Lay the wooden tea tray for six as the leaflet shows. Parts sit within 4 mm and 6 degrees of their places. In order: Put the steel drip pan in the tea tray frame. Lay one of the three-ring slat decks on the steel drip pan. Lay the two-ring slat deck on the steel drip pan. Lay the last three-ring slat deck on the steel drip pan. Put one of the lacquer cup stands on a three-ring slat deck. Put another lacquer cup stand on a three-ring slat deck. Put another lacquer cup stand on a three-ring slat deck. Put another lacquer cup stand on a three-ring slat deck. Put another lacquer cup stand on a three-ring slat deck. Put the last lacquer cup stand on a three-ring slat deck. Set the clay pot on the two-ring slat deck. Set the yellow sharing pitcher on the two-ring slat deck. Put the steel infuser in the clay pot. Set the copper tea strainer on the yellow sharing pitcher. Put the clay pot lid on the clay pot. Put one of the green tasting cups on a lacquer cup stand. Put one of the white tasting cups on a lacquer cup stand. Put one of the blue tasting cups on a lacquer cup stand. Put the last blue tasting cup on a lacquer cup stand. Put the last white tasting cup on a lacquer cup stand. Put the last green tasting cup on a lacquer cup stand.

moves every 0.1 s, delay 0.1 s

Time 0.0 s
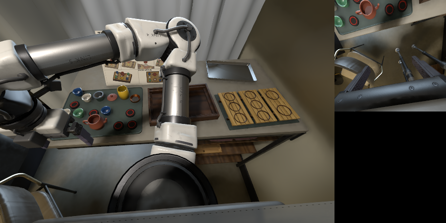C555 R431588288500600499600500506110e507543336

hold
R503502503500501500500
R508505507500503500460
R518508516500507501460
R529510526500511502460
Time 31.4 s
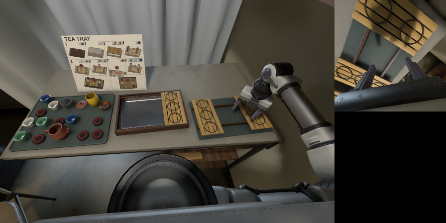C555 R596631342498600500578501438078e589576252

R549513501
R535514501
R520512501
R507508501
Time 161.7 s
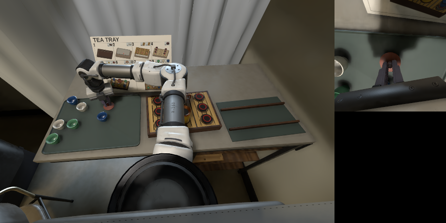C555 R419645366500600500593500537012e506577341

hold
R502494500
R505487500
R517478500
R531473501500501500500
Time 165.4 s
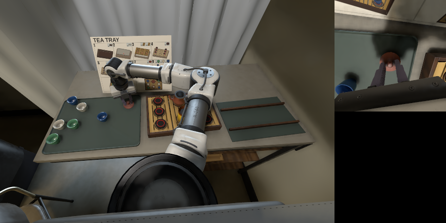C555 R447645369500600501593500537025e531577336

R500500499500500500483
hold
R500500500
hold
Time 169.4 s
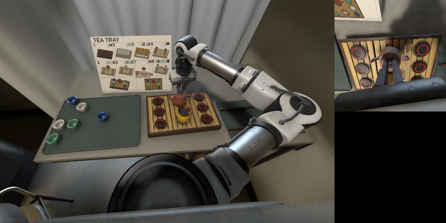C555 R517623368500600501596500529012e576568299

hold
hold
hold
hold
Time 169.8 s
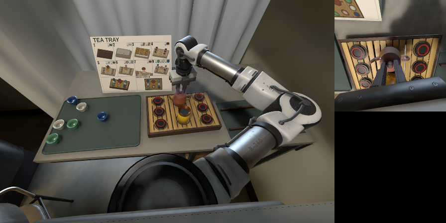C555 R517623368500600501596500529020e576568298

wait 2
R500493500
R498486499
R492482497
R482483493499500500540
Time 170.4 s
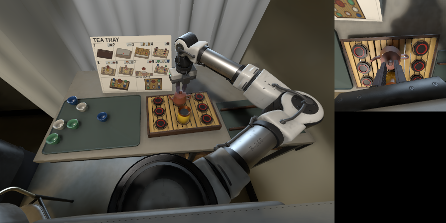C555 R516619368499600501596500529020e575566299

R467487488
R455491484500499499500
R448495481
R446497480500499500500
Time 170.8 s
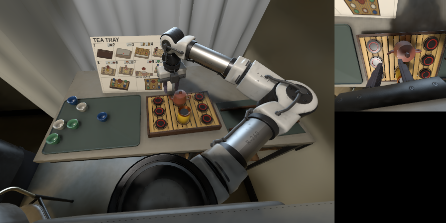C555 R502615363500600500595499530047e572563303

R446499480
R446501480500499501500
R445501480
R445502480
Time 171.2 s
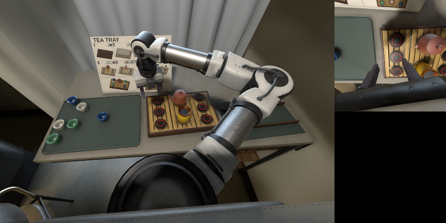C555 R477614354500600501595500531060e559560317

R446502480500499500500
R446503480
R446504480499499501500
R446505480499499501500e456502525
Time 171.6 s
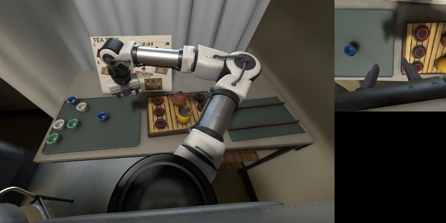C555 R457615346501600501595499532060e548558326

R446505481e453502523
R446505480500499500500e449503521
R446506480e449501517
R446506480500499501500e447502514
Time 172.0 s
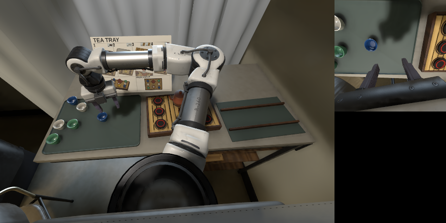C555 R435617338501600500594499533060e528559336

R446507481500499501500
R446508480
R447509480500499500500
R447509481500498501500
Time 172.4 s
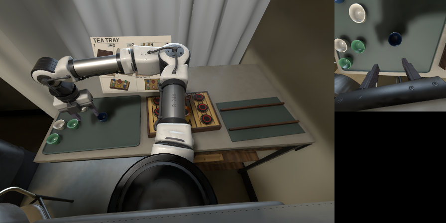C555 R413621330501600500594500534060e505560341

R447511481
R447512481
R447514480
R448516481500499500500
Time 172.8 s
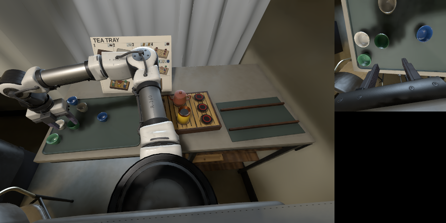C555 R391626323500600500594500535060e482562340

R452520483
R459523485500499501500
R473522490
R486518495
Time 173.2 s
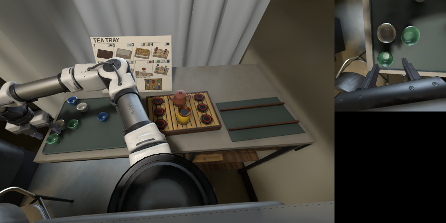C555 R372634316501600500593500537060e462567334

R495510499
hold
hold
hold
R500507501
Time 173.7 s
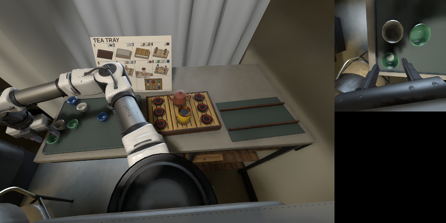C555 R370638315500600500593500537060e459570332

R500514501
R500516501
R500513501
R500508500
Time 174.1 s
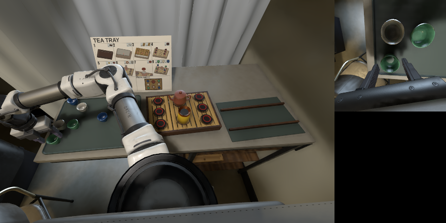C555 R370642315500600500593500537060e458572332

hold
hold
R500500500500500500483
hold
hold
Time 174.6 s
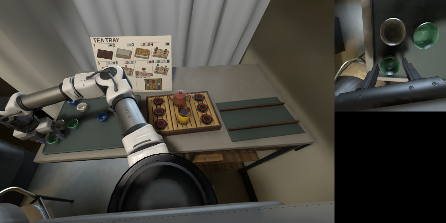C555 R370644315500600500593500537060e458573332

hold
hold
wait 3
R501493500
R503484501
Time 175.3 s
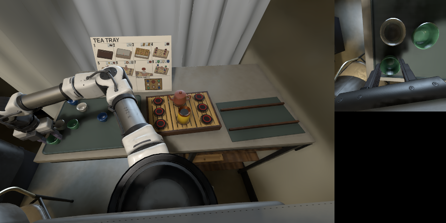C555 R370644315500600500593500537047e459573332

R515475505500501500500
R528471510500502500500
R540471515500503500500
R547474516500503499500
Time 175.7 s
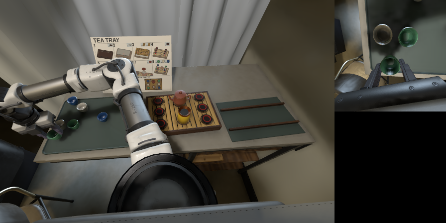C555 R380633319499600500594501535047e469566337

R550477518500503499500
R551480518500504499500
R552482518500504500500
R552484518500504500500e554493503
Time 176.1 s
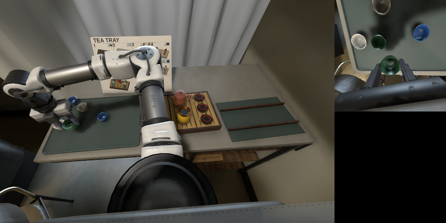C555 R398625325500600500595500530047e485562340

R553484518500504499500e554495500
R553486519500504499500e555496497
R553486519500503499500e554492493
R553488518499503500500e553493489
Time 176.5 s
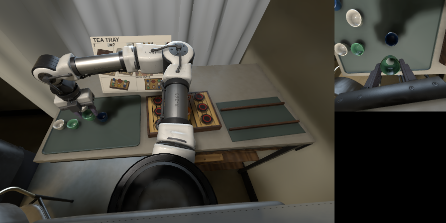C555 R420618333499600501597500525047e508559340

R553488518499504499500e552497487
R553489519500504499500e551498484
R553490519500504499500
R553490519500504500500
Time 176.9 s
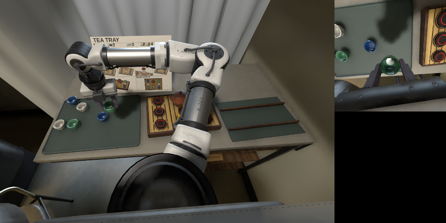C555 R442613340500600500598500520047e530557335

R553491519500504500500
R554492519500504499500
R554493519500504499500
R553493519500504500500
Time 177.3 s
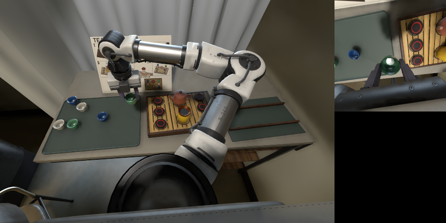C555 R467609349500600500599500514047e553557322

R554494519500504500500
R554495519500504499500
R554497519500504499500
R554498519500504499500
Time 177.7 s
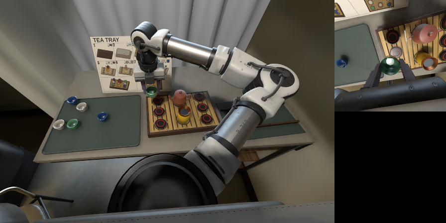C555 R486607355500600500600500509047e563558313

R554499519500504500500
R553500519500504500500
R554502519500504500500
R554504520501504499500
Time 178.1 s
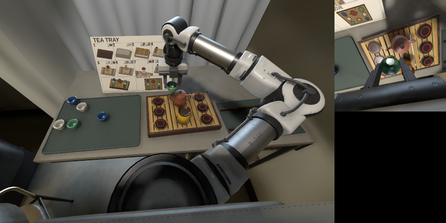C555 R509607363499600499600501503047e572560302

R553508519501504499500
R552511519500504500500
R551518518500503500500
R547524517500503499500
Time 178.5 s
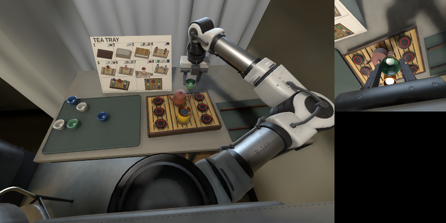C555 R531611371499600500600501498047e577563295

R537533513500503499500
R526538510
R513534505501501500500
R504523502
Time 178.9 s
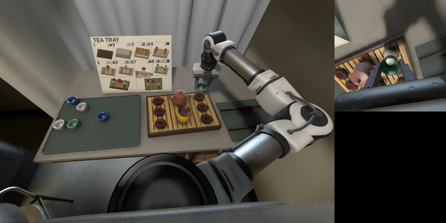C555 R545626376500600500600500494047e579571292

R500511500
hold
hold
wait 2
R499505500
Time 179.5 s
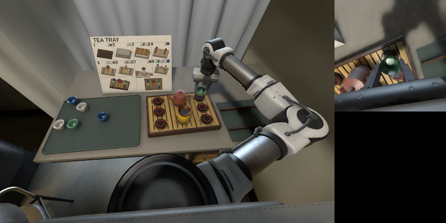C555 R545629376500600500600500494047e579573292

R498510500
R499512500
R500510500
R500506500
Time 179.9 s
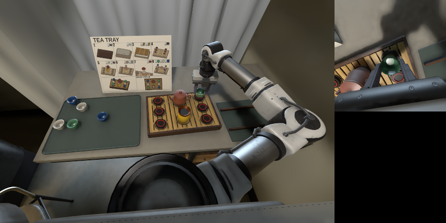C555 R545633376500600500600500494047e579574292

R500503500500500500510
hold
hold
hold
hold
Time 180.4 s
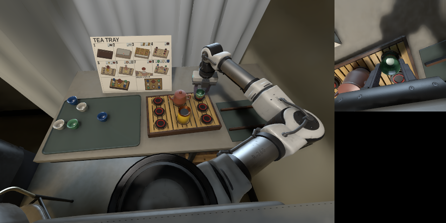C555 R545634376500600500600500494057e579575292

hold
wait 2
R500493500
R498484500
R492471499
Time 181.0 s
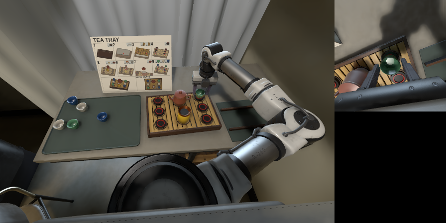C555 R545632376500600500600500494057e579575292

R483463497500499500503
R470462496500497500500
R459467496500496500500
R451475495500496500500
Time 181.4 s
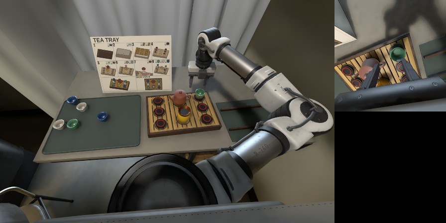C555 R536618375500600500600500497057e578568294

R448482495500496500500
R446488494499496500500
R445491495499496500500
R444494495500496500500
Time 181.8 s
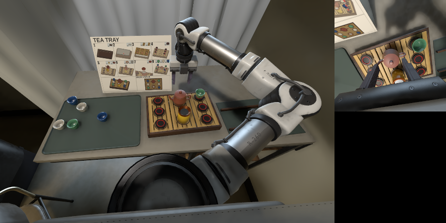C555 R511610373500600500600500503060e570561305

R444497494500495501500
R444499494500495501500e476502527
R444500495500495501500
R444502495500496500500
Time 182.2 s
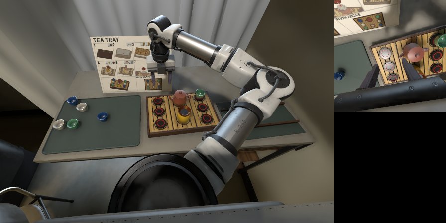C555 R491609371500600500600500509060e563561313

R444503494500496500500
R444505494500495500500
R445505495500495501500
R445506495500496501500
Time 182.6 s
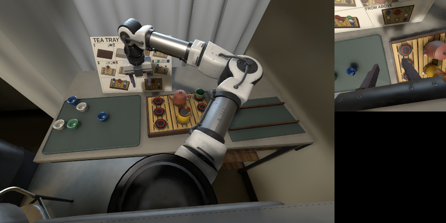C555 R468611368500600500599500516060e549560325

R445507495500496500500
R445509494500496500500
R445509495500495501500
R445510495500496501500
